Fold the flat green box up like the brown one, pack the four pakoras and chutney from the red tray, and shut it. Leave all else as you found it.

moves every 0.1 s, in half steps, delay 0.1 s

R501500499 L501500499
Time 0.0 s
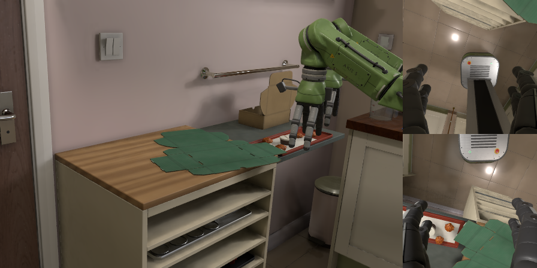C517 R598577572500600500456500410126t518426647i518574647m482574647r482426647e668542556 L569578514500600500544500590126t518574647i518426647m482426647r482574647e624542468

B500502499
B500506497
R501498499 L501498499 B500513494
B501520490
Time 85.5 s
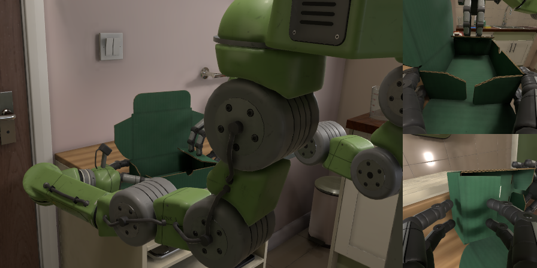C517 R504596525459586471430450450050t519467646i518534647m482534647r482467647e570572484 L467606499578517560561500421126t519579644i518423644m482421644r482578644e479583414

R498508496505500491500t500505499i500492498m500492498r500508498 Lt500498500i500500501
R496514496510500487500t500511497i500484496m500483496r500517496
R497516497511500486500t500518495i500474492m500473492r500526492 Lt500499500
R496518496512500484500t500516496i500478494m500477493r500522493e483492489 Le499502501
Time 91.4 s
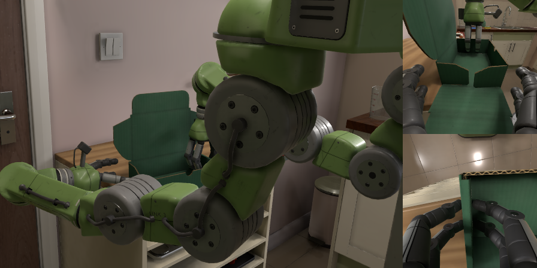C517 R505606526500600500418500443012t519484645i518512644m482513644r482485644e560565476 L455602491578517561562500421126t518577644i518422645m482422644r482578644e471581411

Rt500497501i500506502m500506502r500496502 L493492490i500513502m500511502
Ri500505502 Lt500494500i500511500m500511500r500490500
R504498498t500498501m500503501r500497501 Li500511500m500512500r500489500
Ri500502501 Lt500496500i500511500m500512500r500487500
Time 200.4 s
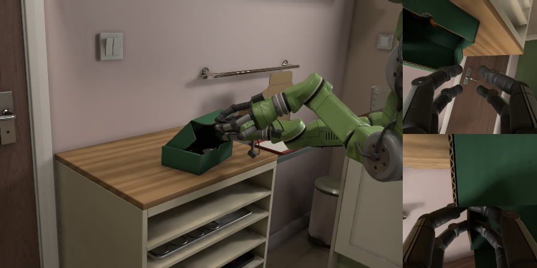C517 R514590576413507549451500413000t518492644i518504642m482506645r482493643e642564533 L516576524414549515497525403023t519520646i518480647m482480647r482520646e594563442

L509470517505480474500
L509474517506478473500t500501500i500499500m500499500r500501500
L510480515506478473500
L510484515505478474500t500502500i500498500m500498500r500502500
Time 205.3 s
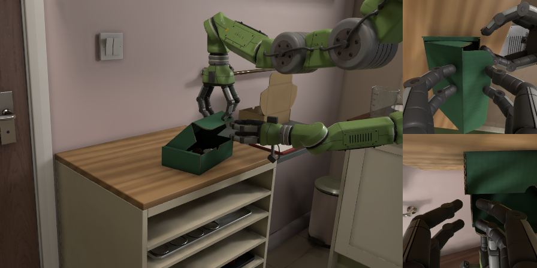C517 R529591570413507549451500413020t518482646i518518647m482517646r482482646e656562532 L514577562505600498586495449043t519529646i518471647m482470647r482530646e554523500

Lm500501500
R500500497 Li500501500
Lr500498501
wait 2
Lr500498500
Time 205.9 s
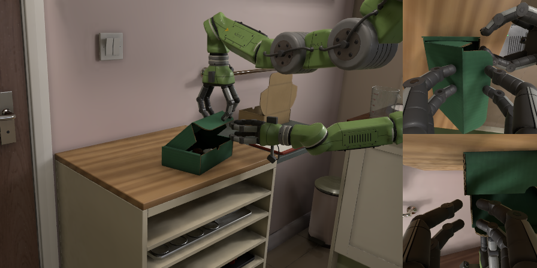C517 R529591570413507549451500413020t518482646i518518646m482518646r482482646e656562532 L514577562505600498586495449043t519529646i518471646m482470647r482530647e554523500

hold
R509496508500504500500
R525492538497514494500 Lm500501500
R537490557493524490500 Li500501500r500498499
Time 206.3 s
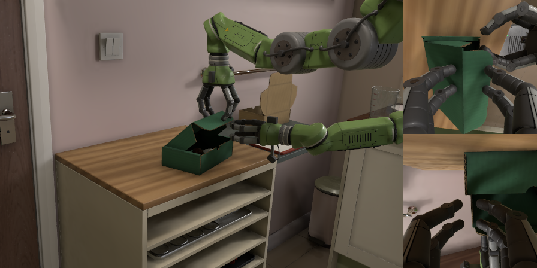C517 R529591571413507550450500413020t518482646i518518646m482518646r482482646e657562532 L514577562505600498586495449043t519529646i518471646m482470647r482529647e554523500

R534488554491528489500
R525490546491524486500i500498500m500499500r500502500
R509488537487508479500t500506498i500490497m500490497r500510497
R492486534481496474500t500503500i500498500m500498500r500502500
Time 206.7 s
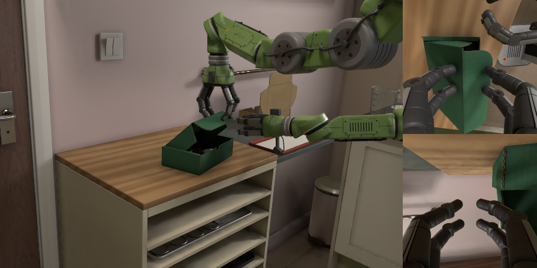C517 R536589583424518563436500423020t518482646i518518646m482518646r482483646e658560530 L514577562505600498586495449043t519529646i518471646m482470647r482528646e554523500

R477480536480490472500t500505499i500493498m500493498r500507498 Lm500501500
R466482536480488472500t500498502i500502502m500502502r500498502
R458486532480488472500t500501500i500497500m500498500r500503500
R454490528478488476500t500508497i500488495m500488495r500512495 Lr500501500
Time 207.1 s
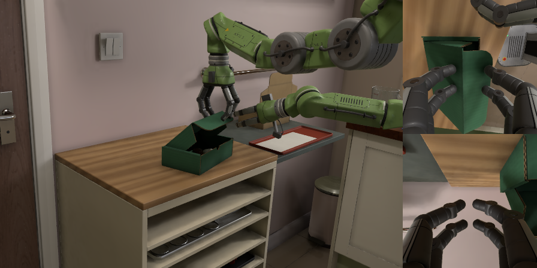C517 R531586592428544553441500419011t518485646i518512646m482513646r482488646e646558530 L514577562505600498586495449043t519529646i518471646m482471647r482528646e554523500

R453496527473488485500t500501500i500502500m500502500r500498500 Li500502501
R447500527466490492500t500498501
R441504527463492495500m500507503r500492503 Lm500501500
R438508527465492497500i500504502 Li500501500
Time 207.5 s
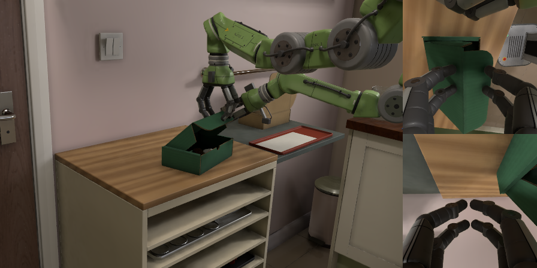C517 R520586599429560536447488416009t518487646i518512645m482513645r482488646e629556539 L514577562505600498586495449042t519529646i518471647m482471647r482529646e555523500

R438510527465490497500 Lm500499500
R440514523466490495500 Lm500499500
R444514518466492495500
R451516511466492495500
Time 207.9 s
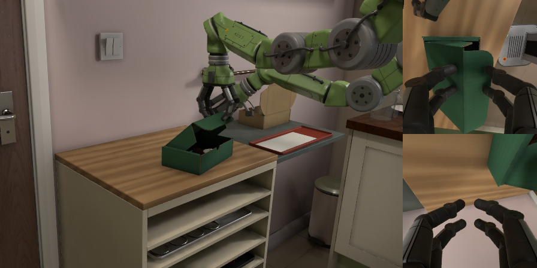C517 R508589604429568517452470418013t518485646i518515647m482515647r482486647e616552549 L514577562505600498586495449042t519529646i518472647m482471647r482529646e555523500

R465516502465492497500 Li500500499r500499501
R471520487467492497500
R471526461476492496500 Li500499500
R467530441483492495500
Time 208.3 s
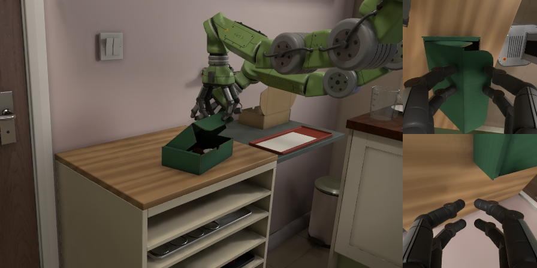C517 R499594604430572494455450425013t518485646i518515647m482515647r482486647e604546560 L514578562505600497586495449042t519529646i518471646m482470647r482529647e555523500

R469528437486492495500
R479520447487494496500
R503510465 Lm500501500
R518502481 Lr500500499
